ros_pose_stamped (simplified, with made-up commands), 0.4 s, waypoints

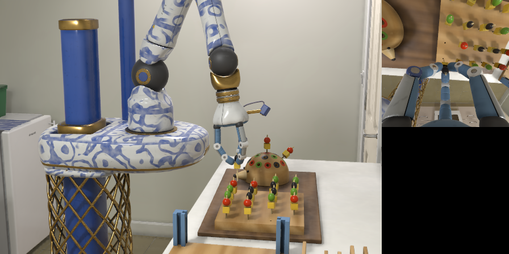R 356 -233 121, 15 -8 -98, -34 -94 3, 11, tips 0 -14 146, 12 7 146, -11 6 146. Base. Camera 558 -1656 503, -22 96 -20, 98 22 -1
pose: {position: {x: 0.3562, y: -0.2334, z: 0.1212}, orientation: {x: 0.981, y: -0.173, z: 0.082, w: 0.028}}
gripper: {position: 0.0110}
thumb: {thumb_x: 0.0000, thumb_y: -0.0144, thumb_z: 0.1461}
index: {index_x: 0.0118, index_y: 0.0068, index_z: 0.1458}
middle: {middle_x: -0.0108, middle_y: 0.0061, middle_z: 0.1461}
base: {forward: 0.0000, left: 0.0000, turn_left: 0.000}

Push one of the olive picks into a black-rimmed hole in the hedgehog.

pose: {position: {x: 0.4114, y: -0.1688, z: 0.1853}, orientation: {x: 0.923, y: -0.262, z: 0.279, w: 0.033}}
gripper: {position: 0.0000}
thumb: {thumb_x: 0.0000, thumb_y: -0.0115, thumb_z: 0.1448}
index: {index_x: 0.0097, index_y: 0.0045, index_z: 0.1447}
middle: {middle_x: -0.0085, middle_y: 0.0043, middle_z: 0.1450}
base: {forward: -0.0001, left: -0.0001, turn_left: 0.000}
